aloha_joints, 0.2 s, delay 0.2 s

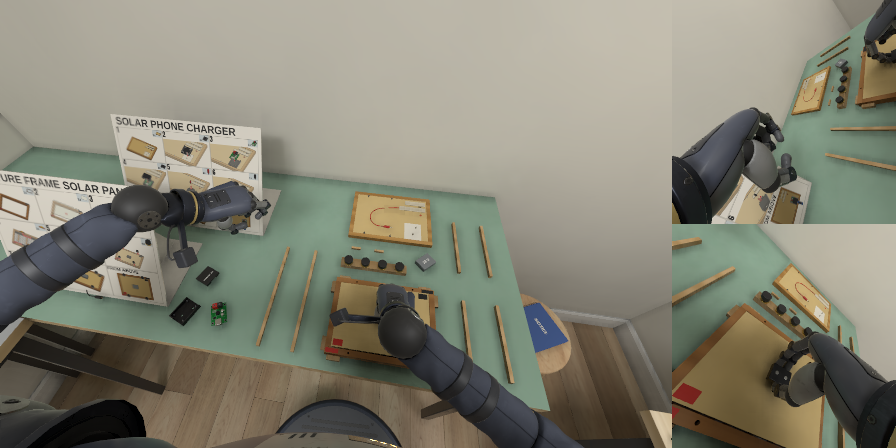R joints 6 22 -53 122 -13 -89 58, 373 -75 35, -3 -2 -100, 100 -6 -2, 23, tips 14 26 124, 23 64 125, 6 64 125, -10 43 56, -22 42 51. L joints 16 64 -27 120 67 -41 -19, 494 231 190, 33 -9 -94, -57 78 -27, 10, tips 18 -29 106, 18 -65 107, 7 -43 74, -10 -40 66, -21 -39 59. Torso joints 792. Base. Camera 125 8 677, 62 6 -79, 10 -99 0
[0.277, 1.119, -0.469, 2.098, 1.178, -0.714, -0.332, 0.11, 0.018, -0.029, 0.106, 0.018, -0.065, 0.107, 0.007, -0.043, 0.074, -0.010, -0.040, 0.066, -0.021, -0.039, 0.059, 0.098, 0.390, -0.918, 2.128, -0.229, -1.562, 1.005, 0.24, 0.014, 0.026, 0.124, 0.023, 0.064, 0.125, 0.006, 0.064, 0.125, -0.010, 0.043, 0.056, -0.022, 0.042, 0.051, 0.792, 0.000, 0.000, 0.000]

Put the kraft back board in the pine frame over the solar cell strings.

[0.277, 1.118, -0.469, 2.098, 1.177, -0.715, -0.331, 0.11, 0.018, -0.028, 0.106, 0.018, -0.065, 0.107, 0.007, -0.044, 0.073, -0.010, -0.040, 0.065, -0.021, -0.039, 0.059, 0.076, 0.410, -0.921, 2.138, -0.254, -1.523, 1.026, 0.09, 0.016, 0.044, 0.119, 0.022, 0.057, 0.123, 0.006, 0.056, 0.121, -0.010, 0.043, 0.055, -0.021, 0.041, 0.051, 0.792, 0.000, 0.000, 0.000]
